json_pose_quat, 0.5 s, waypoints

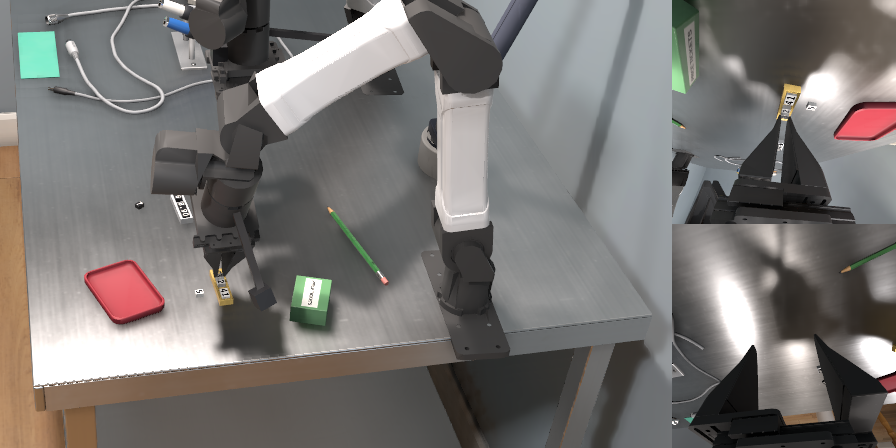R 269 1 102, -3 0 -100, -5 100 0, 75. L 370 251 26, 8 -45 -89, 99 13 2, 9. Camera 492 1324 939, -19 -77 -61, -98 17 9
{"right": {"position": [0.269, 0.001, 0.102], "rotation": [0.014, 0.025, -1.000, 0.001], "gripper": 0.075}, "left": {"position": [0.370, 0.251, 0.026], "rotation": [0.184, 0.642, 0.729, -0.148], "gripper": 0.009}}

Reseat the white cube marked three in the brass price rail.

{"right": {"position": [0.268, 0.002, 0.102]}, "left": {"position": [0.370, 0.258, 0.039], "rotation": [0.237, 0.643, 0.712, -0.150], "gripper": 0.000}}
